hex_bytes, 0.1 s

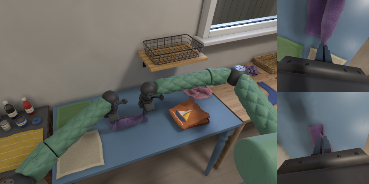R 33 805 778, -7 99 16, 37 17 -91, 6. L -158 800 699, -6 99 16, 37 17 -91, 4. Base. Camera 1714, -1 64 77, 100 1 0

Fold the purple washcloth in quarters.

80087582F800800800EED7FF878835800800800FBD800800800
